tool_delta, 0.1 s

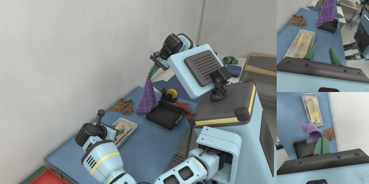R 69 429 943, -51 85 11, -72 -50 48, 2. L -104 604 681, 47 50 72, 84 0 -55, 44. Base. Camera 821, 0 50 86, 100 1 0

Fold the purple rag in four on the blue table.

R500500500500500501501 L500500501 B500500500
